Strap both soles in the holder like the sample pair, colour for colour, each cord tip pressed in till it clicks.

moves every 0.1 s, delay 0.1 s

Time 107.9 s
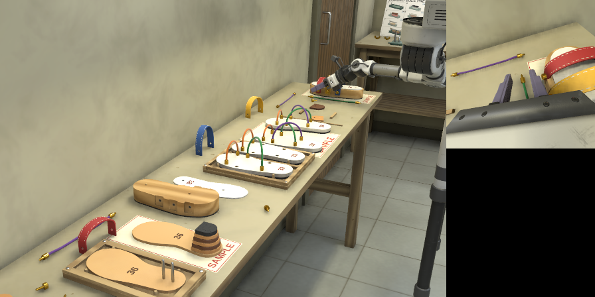C521 R599654817428553544551499586036e692610717

hold
R500501500499501500488
R500504500499502499500
R500506500499502498500
R501506500498502498500
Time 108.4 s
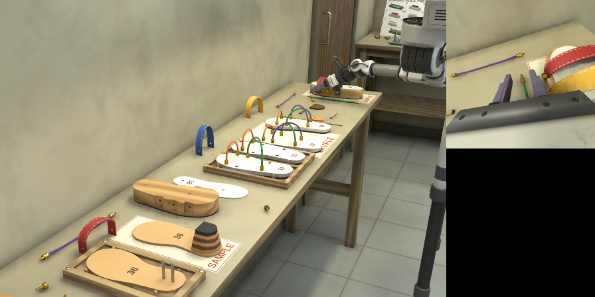C521 R599655817429554545552499585036e692609717

R501506500498503499500
R501506500498503499500
R501506500498502498500
R501506500499502498500e500493503
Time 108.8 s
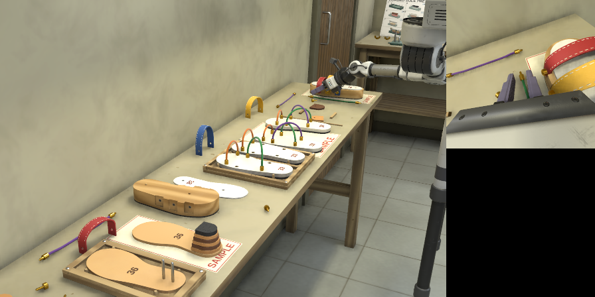C521 R599657817432557546556500583024e692607718

R499505500e499496502
R498504500e498500501
R498504501e497502501
R498504501e497503501
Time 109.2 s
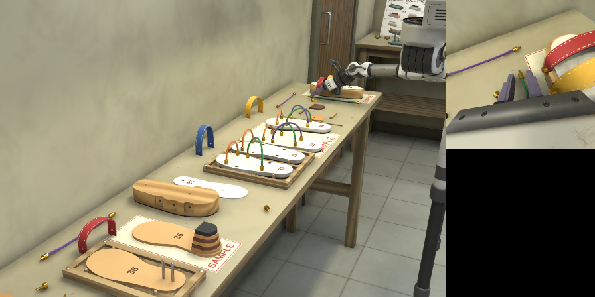C521 R599659817433558546557500582024e692606719

R498504501e497503501
R498505500e497502501
R498504500
R499504501
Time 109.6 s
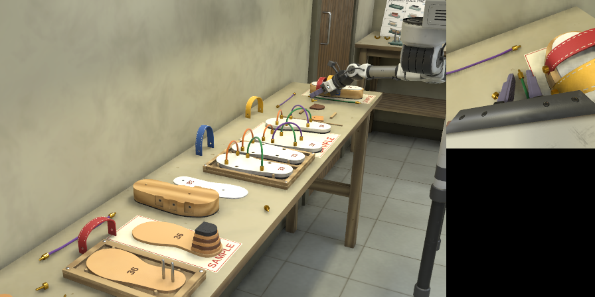C521 R598661817433558546557500582024e691607719

R499504501
R499503501
R500500500
hold
